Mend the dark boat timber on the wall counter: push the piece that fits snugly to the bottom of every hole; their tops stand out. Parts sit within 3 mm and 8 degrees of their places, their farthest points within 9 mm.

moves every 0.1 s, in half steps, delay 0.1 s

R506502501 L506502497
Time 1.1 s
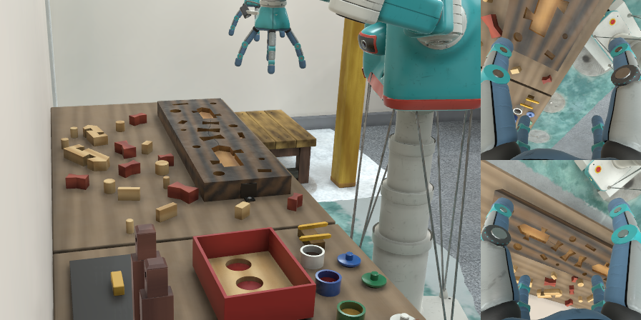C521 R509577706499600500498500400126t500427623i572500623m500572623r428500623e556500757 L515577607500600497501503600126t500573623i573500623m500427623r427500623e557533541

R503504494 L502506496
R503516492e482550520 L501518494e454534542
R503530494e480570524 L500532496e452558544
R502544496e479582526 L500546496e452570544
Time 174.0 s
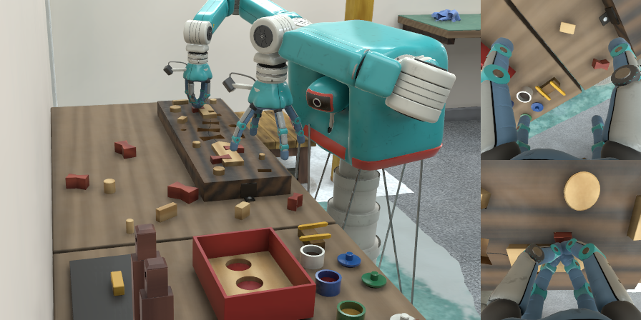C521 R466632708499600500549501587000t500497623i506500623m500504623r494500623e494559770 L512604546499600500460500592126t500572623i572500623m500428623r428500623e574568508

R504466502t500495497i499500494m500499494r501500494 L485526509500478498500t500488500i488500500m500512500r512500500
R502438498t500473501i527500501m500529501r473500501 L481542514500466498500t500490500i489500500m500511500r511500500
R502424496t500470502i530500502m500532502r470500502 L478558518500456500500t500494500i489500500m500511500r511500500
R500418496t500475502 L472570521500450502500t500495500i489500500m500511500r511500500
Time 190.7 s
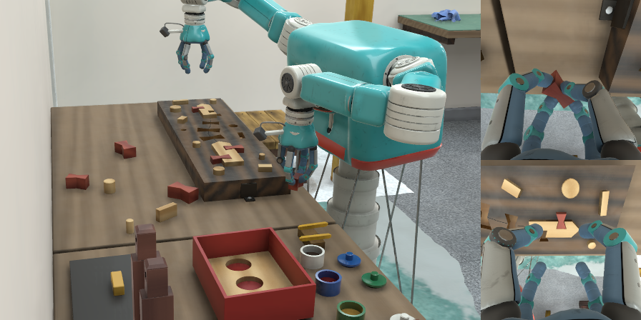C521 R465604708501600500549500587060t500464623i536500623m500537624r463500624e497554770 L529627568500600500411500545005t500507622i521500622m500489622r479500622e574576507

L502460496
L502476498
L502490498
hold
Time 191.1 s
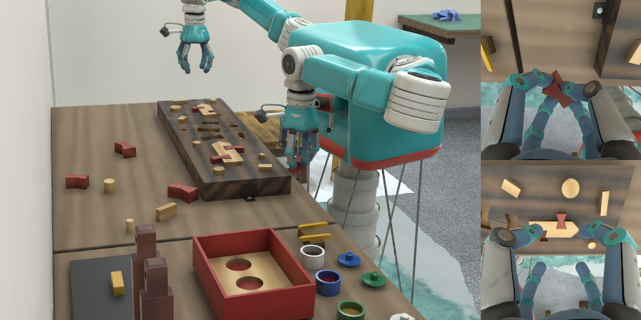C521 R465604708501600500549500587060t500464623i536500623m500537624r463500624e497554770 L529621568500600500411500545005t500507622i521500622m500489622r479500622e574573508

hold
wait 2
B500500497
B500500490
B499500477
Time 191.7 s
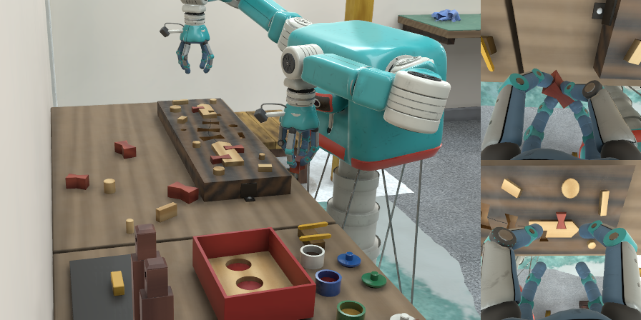C521 R465604708501600500550499587060t500464623i536500623m500537624r463500624e497554770 L528621568501600500411500546005t500507622i521500622m500489622r479500622e573573508

B499500465
R506498501 B499498455
L498502498 B499497446
R500502498 B498496436
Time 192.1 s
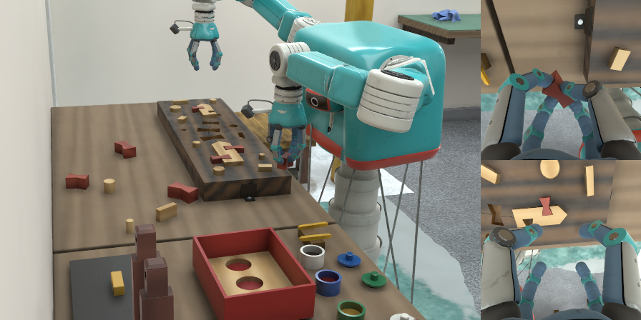C521 R474604721501600500560499580060t500464623i536500623m500537624r463500624e513554778 L520621574501600500417500556005t500507622i521500622m500489622r479500622e556573509

B499494428
B500492422
R514494501 L512496501500502502500 B498487429
B497484429
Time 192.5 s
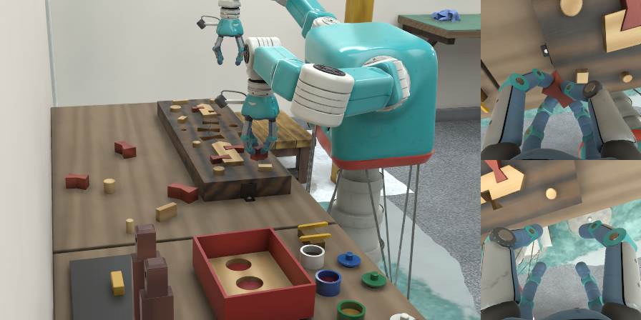C521 R493603740500600500575500566060t500464623i536500623m500537624r463500624e543554788 L507620587500600500431500572005t500507622i521500622m500489622r479500622e528573515

B498485418
B499484417
B499480427
B500477435
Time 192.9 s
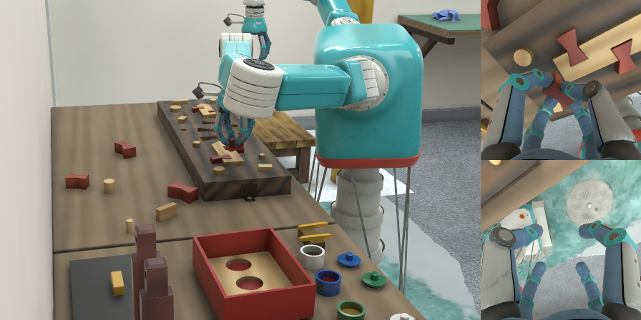C521 R512603754501600500588499548060t500464623i536500623m500537623r463500624e575555791 L493622602501600500448500586005t500507622i521500622m500489622r479500622e500573528

Lt500471476i460501468r542501465 B502478436
R530494505 B500479437
L518494498 B498480434
B499482443
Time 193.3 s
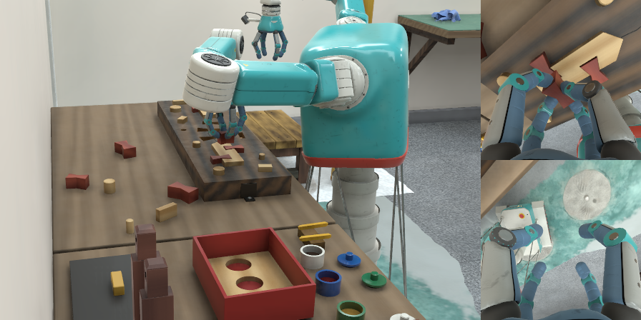C521 R526604764501600500593499537060t500464623i536500623m500537623r463500624e599555792 L488622615501600500459500591005t500507622i521500622m500489622r479500622e485571542

B500484463
R507496493
L504500498502498500500
R496502498 L502500498
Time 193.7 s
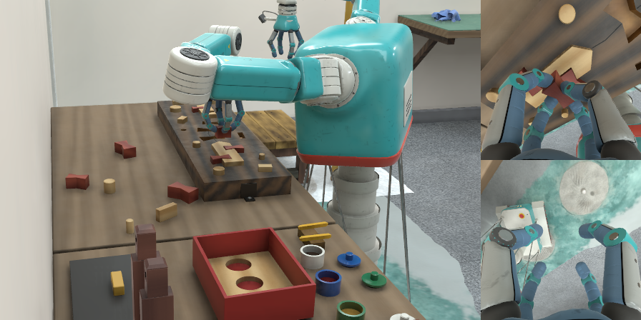C521 R534604768501600500595499531060t500464623i536500623m500537623r463500624e609555791 L487621622500600500465500594005t500507622i521500622m500489622r479500622e479571549

Li460501468r542501464
L504500498
R504498500
hold
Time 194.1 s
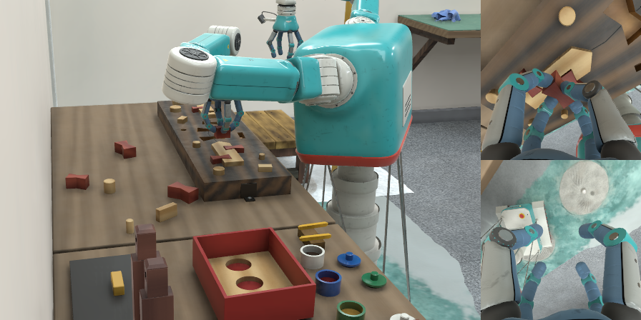C521 R534604768501600500595499531060t500464623i536500623m500537623r463500624e608555791 L487621621500600500465500593005t500507622i521500622m500489622r479500622e479571548

L504498500
hold
hold
R504502498 L502502516 B500500500
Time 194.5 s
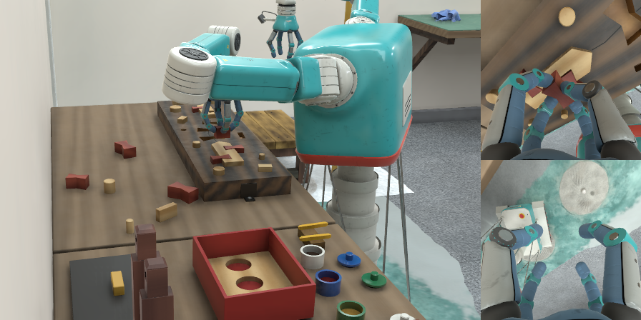C521 R534604768501600500595499531060t500464623i536500623m500537623r463500624e608555791 L487621622500600500464500593005t500507622i521500622m500489622r479500622e479571548

L500502538498502502500
L498500566t500472476i460501468r542501464
R502500500500500500500 L494500584500502500500i460501468r542501464
R502500498 L495500596502504500500i460501468r542501464
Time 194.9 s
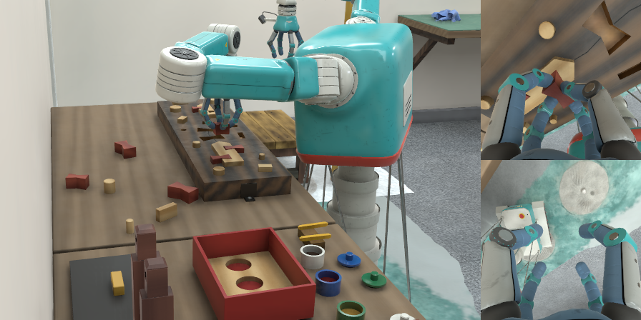C521 R534604768501600500595499531060t500464623i536500623m500537623r463500624e608555791 L486622634500600499466501594005t500507622i521500622m500489622r479500622e472574563

L496498602i460501468r542501464
L496500606500504500500i460501468r542501464
L494500606500504500500i460501468r542501464
L494500604i460501468r542501464
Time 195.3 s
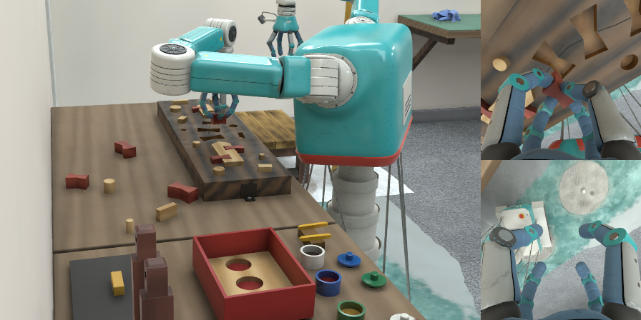C521 R534604768501600500595499531060t500464623i536500623m500537623r463500624e608555791 L483622656500600499468501595005t500507622i521500622m500489622r479500622e467575586

L494498604502504500500i460502468r542501464
L494500604i460502468r542501464
L494500604502504500500i460502468r542501464
L496500602i460502468r542501464
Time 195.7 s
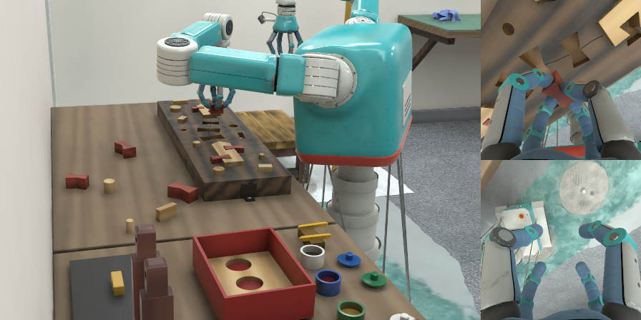C521 R534604768501600500595499531060t500464623i536500623m500537623r463500624e608555791 L481622679501600499471501596005t500507622i521500622m500489622r479500622e469575607

L497500600502504502500i460502468r542501464
L496500586i460502468r542501464
L498502566i460502468r542502463
L500502542502502500500t500472477i460502468r542502463
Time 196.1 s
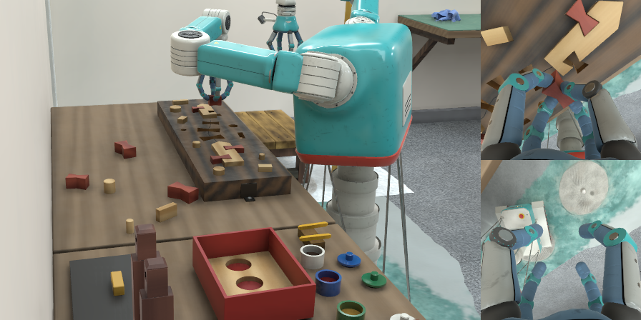C521 R534604768501600500595499531060t500464623i536500623m500537623r463500624e608555791 L479622698500600499473501596005t500507622i521500622m500489622r479500622e476574624

L504504524i460502468r542502463
L505502511i460502468r542502463
Li460502468r542502463
L504500498i460502468r542502463
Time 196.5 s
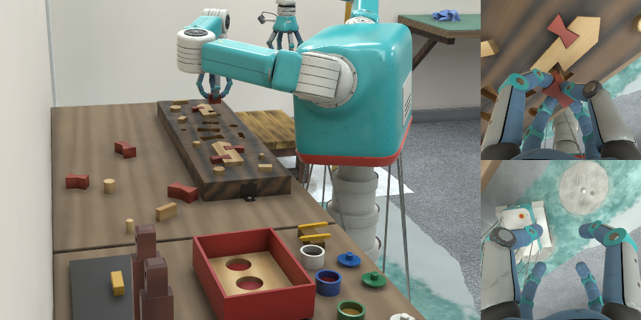C521 R534604768501600500595499531060t500464623i536500623m500537623r463500624e608555791 L479622701500600500474500596005t500507622i521500622m500489622r479500622e477574627

Li460502468r542502463
L504502498498500500500i460502468r542502463
L506510499495500493500i460502468r542502463
L506518501489498487500i460502468r542502463
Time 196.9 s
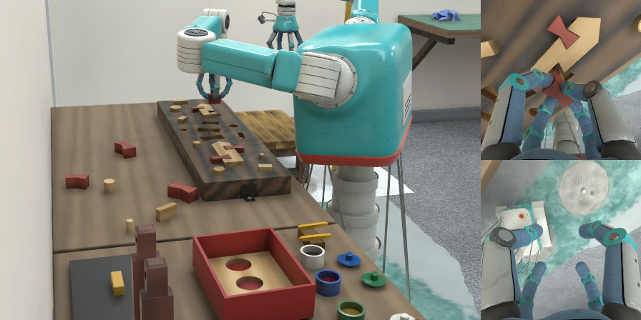C521 R534604768501600500595499531060t500464623i536500623m500537623r463500624e608555791 L479623701502600498474502596005t500507622i521500622m500489622r479500622e478575628

L504524500488498483500i460502468r542502463
L506524501487500485500i460502468r542502463
L506520499493500491500i460502468r542502463
L506516499i460502468r542502463
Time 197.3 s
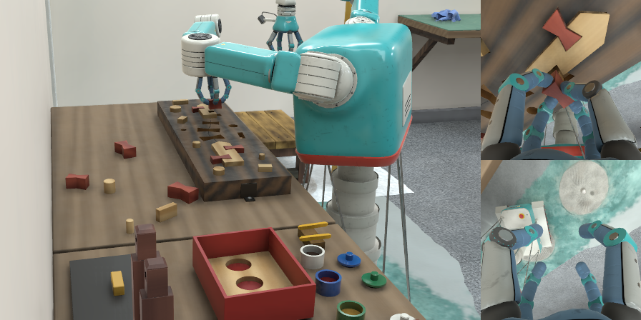C521 R534604768501600500595499531060t500464623i536500623m500537623r463500624e608555791 L479628702512599490474513596005t500507622i521500622m500489622r479500622e480578633

L500510498i460502468r542502463
L498504500i460502468r542502463
L500502500502500502500i460502468r542502463
L502502500505500507500i460502468r542502463
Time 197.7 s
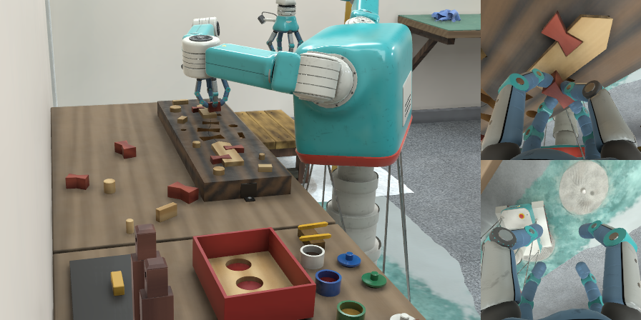C521 R534604768501600500595499531060t500464623i536500623m500537623r463500624e608555791 L479629702512599490474512596005t500507622i521500622m500489622r479500622e480578633

L504504498507500509500i460502468r542502463
L504508498505500511500i460502468r542502463
L504510498503500508500i460502468r542502463
L504512496501498506500i460502468r542502463
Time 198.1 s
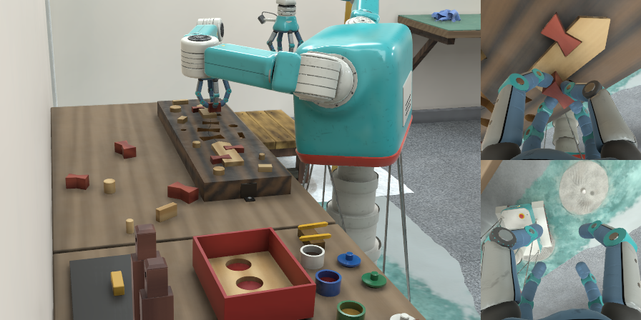C521 R534604768501600500595499531060t500464623i536500623m500537623r463500624e608555791 L479630702506600494473508596005t500507622i521500622m500489622r479500622e479578631

L507514495499498506500i460502468r542502463
L507514495i460502468r542502462
L507514495i460502468r542502462
L504514496i460502468r542502463
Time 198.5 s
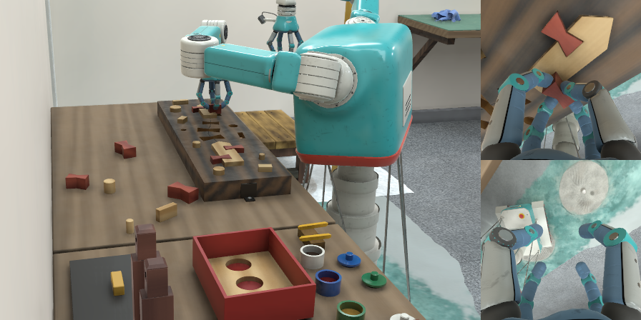C521 R534604768501600500595499531060t500464623i536500623m500537623r463500624e608555791 L479631702503600494473507596005t500507622i521500622m500489622r479500622e479578631

L504514498502500500500i460502469r542502463
L504512498504500500500i460502469r542502463
L504512498508500501500i460502469r542502463
L504512498508500503500i460502469r542502463
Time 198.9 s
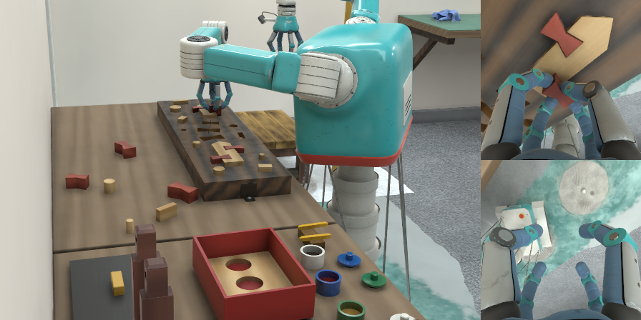C521 R534604768501600500595499531060t500464623i536500623m500537623r463500624e608555791 L479631702502600497473504596005t500507622i521500621m500489622r479500622e478579630

L504512498510500503500i460502469r542502463
L504514498508500501500i460502469r542502463
L504516498502500498500i460502469r542502463
L504518498496500498500i460502469r542502463
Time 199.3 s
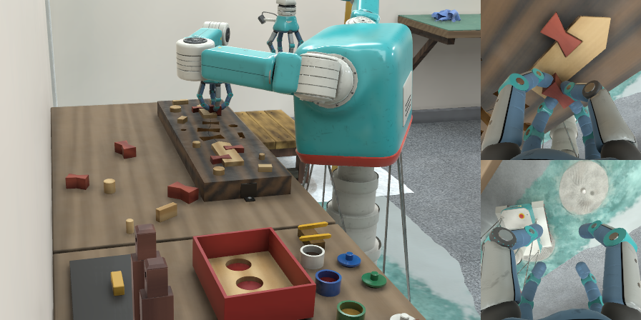C521 R534604768501600500595499531060t500464623i536500623m500537623r463500624e608555791 L479632702500600501473499596005t500507622i521500621m500489622r479500622e477579627

L504518498i460502469r542502463
L504518498i460502469m500538462r542502463
L504520498498500498500i460502469r542502463
Lt500471474i460500467m500538461r541500466
hold
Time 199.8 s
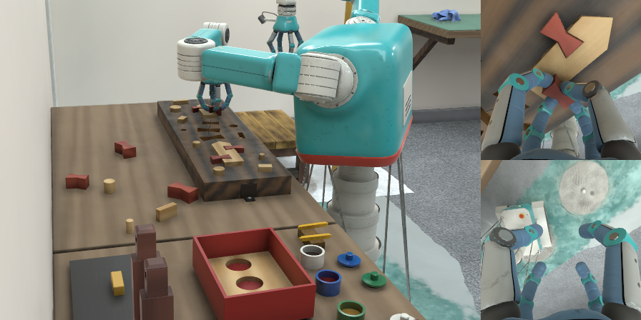C521 R534604768501600500595499531060t500464623i536500623m500537623r463500624e608555791 L479632702501600499473501596004t500507622i521500621m500489622r479500622e477579628

R502500500
L504516496500500500500
L504508496506500501500
L504500496510500503500
hold
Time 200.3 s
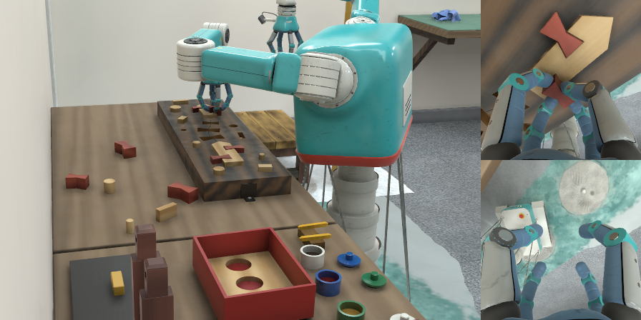C521 R534604768501600500595499531060t500464623i536500623m500537623r463500624e608555791 L479632701500600503473497596004t500507622i521500621m500489622r479500622e476579626

L504502498
L504504496
L505504494496500498500
L505504494492500497500
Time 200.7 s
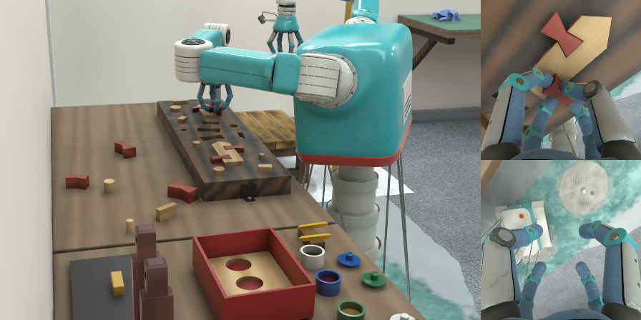C521 R534604768501600500595499531060t500464623i536500623m500537623r463500624e608555791 L480632701500600504473496596004t500507622i521500621m500489622r479500622e476580626

L504504496490500497500
L504506496490500497500
L504506498492500497500
L504508498498500500500
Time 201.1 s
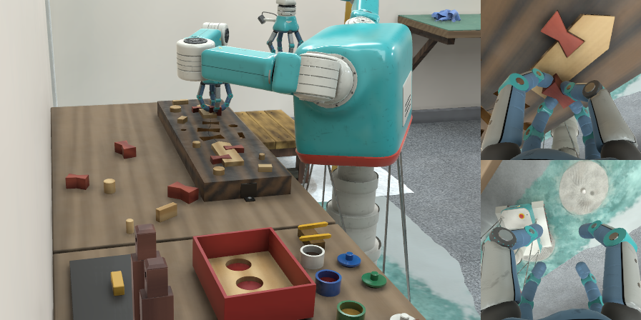C521 R534604768501600500595499531060t500464623i536500623m500537623r463500624e608555791 L479632701502600498473503596004t500507622i521500621m500489622r479500622e478579629

L504510496504500502500
L504514498
L504516498
hold
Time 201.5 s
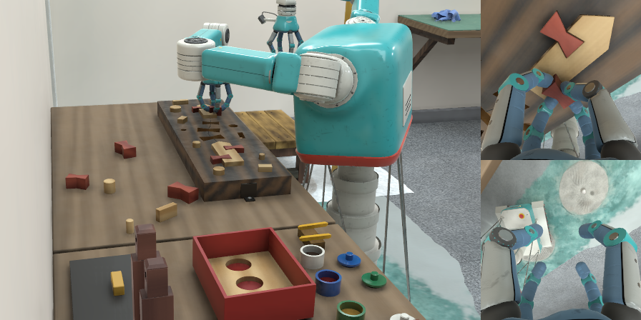C521 R534604768501600500595499531060t500464623i536500623m500537623r463500624e608555791 L480632701501600499473501596004t500507621i521500621m500489622r479500622e477579628

hold
L504508498t500484489i476500487m500524484r525500486
L504502498t500500501i499500500m500501500r501500500
L504500498t500501500i501500500m500499500r499500500
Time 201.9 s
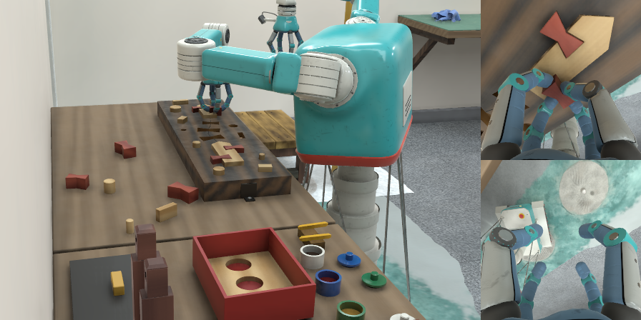C521 R534604768501600500595499531060t500464623i536500623m500537623r463500624e608555791 L480632701501600499473501596005t500508622i521500622m500489622r479500622e477579628

Lt500502500i502500500m500498500r498500500
Lt500503499i502500500m500498499r498500500
L504500496t500513500i508500500m500490500r493500500
L504490496t500520500i512500501m500484500r488500500
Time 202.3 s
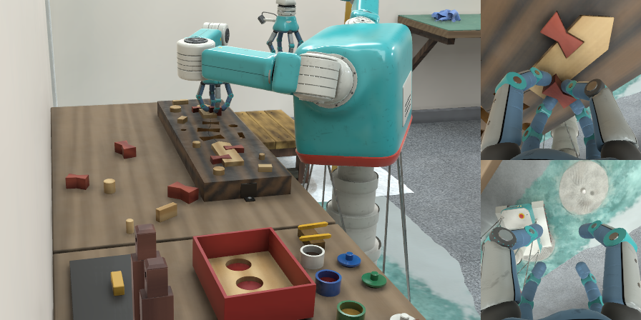C521 R534604768501600500595499531060t500464623i536500623m500537623r463500624e608555791 L479632701501600499473501596012t500511622i524500622m500485622r475500623e477579628

L504480498t500515501i511500501m500487501r491500501
L506476499t500507501i505500501m500493501r497500501
L504478498i499500500r503500500
L504486498i495500500r506500500
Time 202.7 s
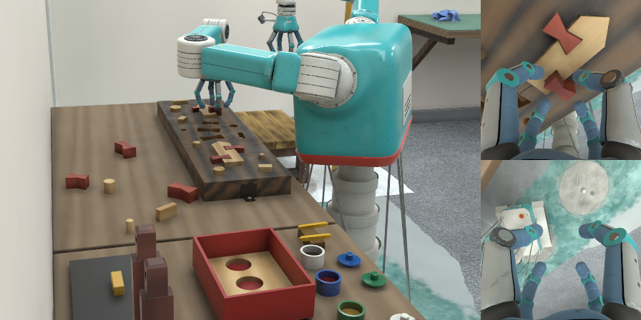C521 R534604768501600500595499531060t500464623i536500623m500537623r463500624e608555791 L480628701501600499473501596042t500528623i535500623m500472623r467500623e477577628

Li494500500
hold
hold
hold
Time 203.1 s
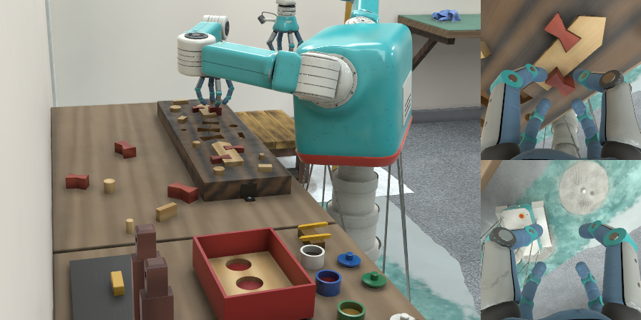C521 R534604768501600500595499531060t500464623i536500623m500537623r463500624e608555791 L479627701501600499473501596043t500528623i529500623m500472623r472500623e477576628

hold
L506502499
hold
hold
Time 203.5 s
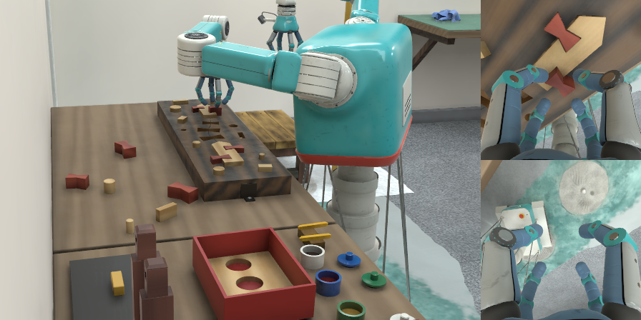C521 R534604768501600500595499531060t500464623i536500623m500537623r463500624e608555791 L479627701501600499473501596043t500528623i528500623m500472623r472500623e478576628

hold
L506500497502516500500t500495500i495500500m500506500r505500500
L506502497502534502500
L504502498502542502500t500495500i495500500m500506500r505500500
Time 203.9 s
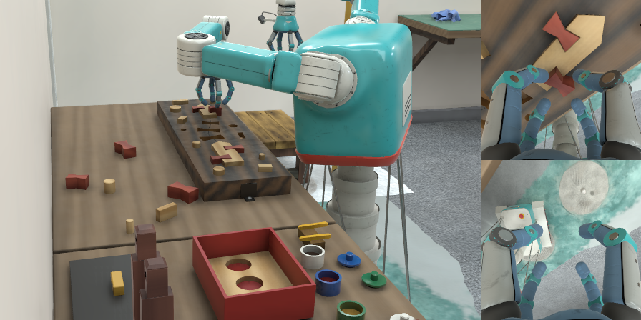C521 R534604768501600500595499531060t500464623i536500623m500537623r463500624e608555791 L480627701500600500484500599035t500524623i525500623m500475623r475500623e477576628

L504502498500542500500t500495500i495500500m500506500r506500500
L504500496500542500500t500495500i495500500m500506500r505500500
L504502496500540500500t500495500i495500500m500506500r506500500
L504502496500540500500t500495500i495500500m500506500r506500500
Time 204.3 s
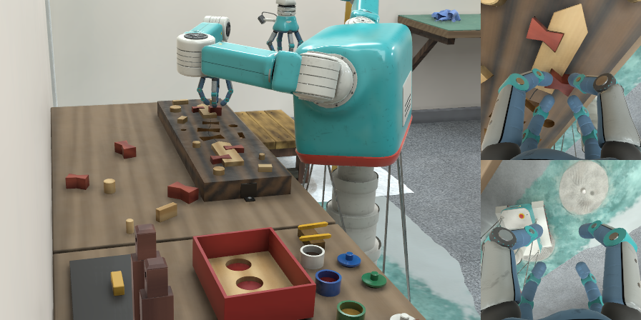C521 R534604768501600500595499531060t500464623i536500623m500537623r463500624e608555791 L480627701500600500512500599025t500519623i521500623m500481624r480500623e477576628

L504502498500540500500t500495500i495500500m500506500r506500500
L504500498500542500500t500495500i495500500m500506500r506500500
L504502496500538500500t500495500i495500500m500506500r506500500
L506508497500524500500t500495500i495500500m500507500r506500500
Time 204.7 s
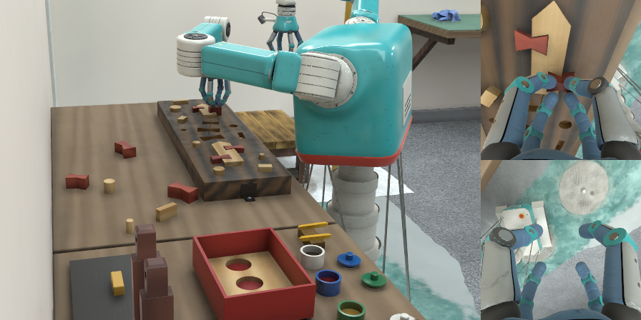C521 R534604768501600500595499531060t500464623i536500623m500537623r463500624e608555791 L480628701500600500541500591012t500513623i515500623m500488624r487500624e477576627

L504516498t500495500i495500500m500507499r506500499
L504520498t500495500i494500500m500506500r507500500
L506526499t500495500i495500500m500505500r506500500
L506528499t500495500i494500500
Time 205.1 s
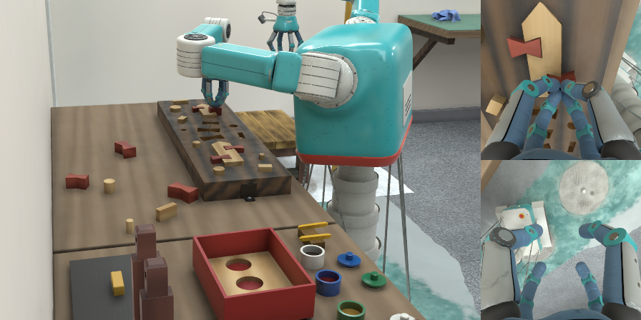C521 R534604768501600500595499531060t500464623i536500623m500537623r463500624e608555791 L480629701499600500548500588000t500508624i510500624m500494624r492500624e477578627

L504528498t500495499i493500499m500503499
L504528498t500485491i480500487m500521486r522500486
L506530499t500476483i468500475m500532474r533500474
L504530498t500468471i460500456m500541454r542500454
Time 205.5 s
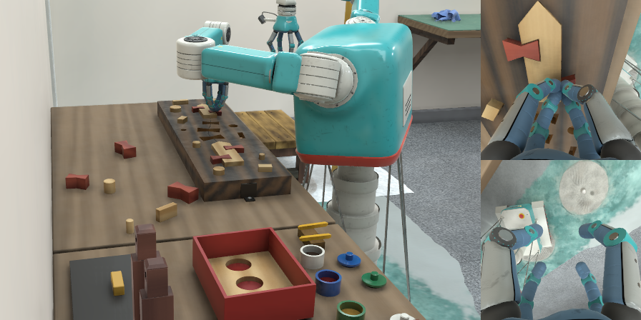C521 R534604768501600500595499531060t500464623i536500623m500537623r463500624e608555791 L480631701499600500548500588000t500505624i507500624m500495624r494500624e477579627

Lt500467469i459500453m500542451r543500451
Lt500468470i460500455m500543453r545500453
Lm500541453r542500453
L500522498t500469471
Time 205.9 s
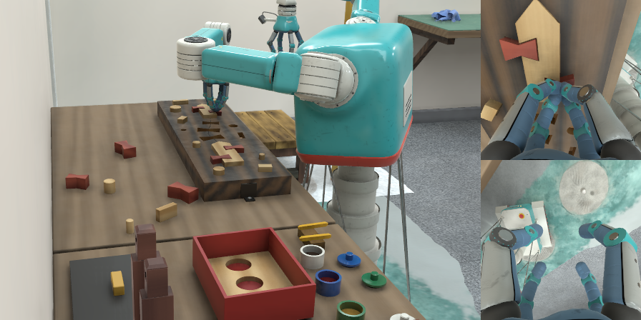C521 R534604768501600500595499531060t500464623i536500623m500537623r463500624e608555791 L480631701500600500548500588000t500504623i506500623m500496623r495500624e477579627

L497498494t500483484i473500474m500528472r530500472
L487472485500496500500t500507497i501500494m500501493r503500493
L467464463500494500500t500535501i535500501m500468500r470500500
L449474441500490500500t500538502i538500502m500461502r462500501
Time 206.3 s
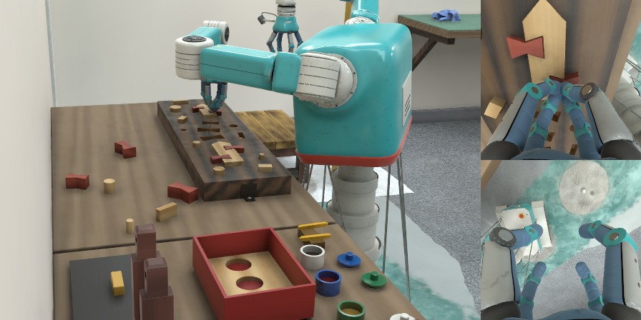C521 R534604768501600500595499531060t500464623i536500623m500537623r463500624e608555791 L477628699500600500547500588001t500508621i508500621m500494621r493500622e475576623

L434490428500488500500t500530501m500465502r466500502
L427498423500488500500
L425498419500488500500m500492499
L425500419500488500500
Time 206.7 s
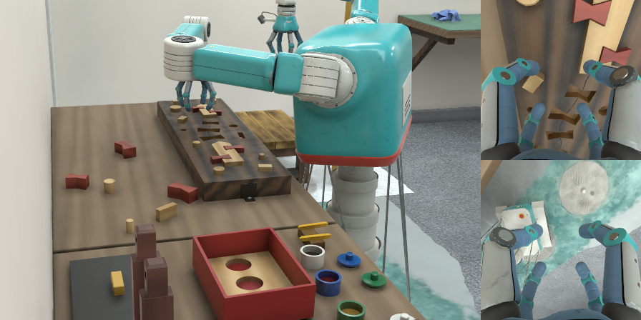C521 R534604768501600500595499531060t500464623i536500623m500537623r463500624e608555791 L462626683500600500539500592073t500544623i543500624m500458623r458500624e469576607

L425500419500488500500
L427500421500488500500
L427500421500488500500
L425502421500488500500
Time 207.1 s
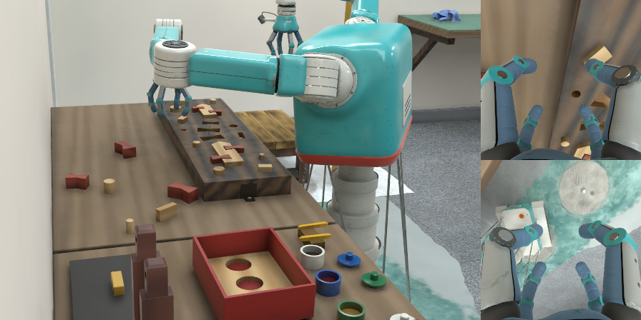C521 R534604768501600500595499531060t500464623i536500623m500537623r463500624e608555791 L445626666500600500531500595075t500545623i545500623m500456623r456500623e467576592

L425502421500488500500
L429502423500488500500
L444510434500490500500
L460516450500494500500
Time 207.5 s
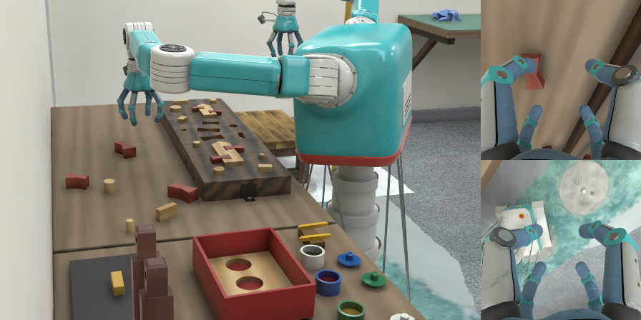C521 R534604768501600500595499531060t500464623i536500623m500537623r463500624e608555791 L429626649500600500522500598075t500545623i545500623m500456623r456500623e468576582

L479518472
L493518487500500500500
L504512496
hold
